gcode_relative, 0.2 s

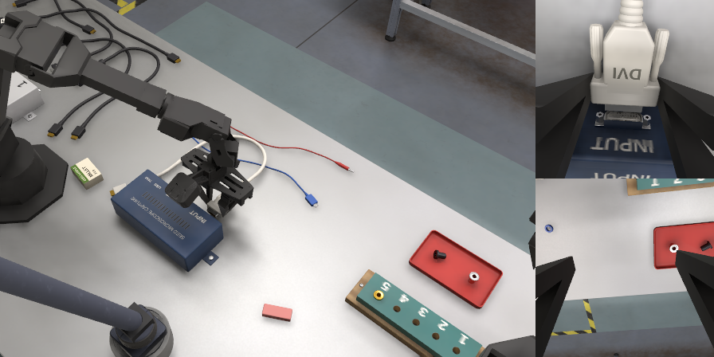R 396 -470 249, -2 0 -100, 4 100 0, 66. L 274 88 31, -14 1 -99, 1 -100 -1, 39. Camera -127 -382 900, 47 40 -79, 64 -77 0

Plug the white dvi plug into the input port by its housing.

T2 G91 G1 X-2.6 Y-0.2 Z-0.2 A0.1 B-1.2 C0.1 S35.0
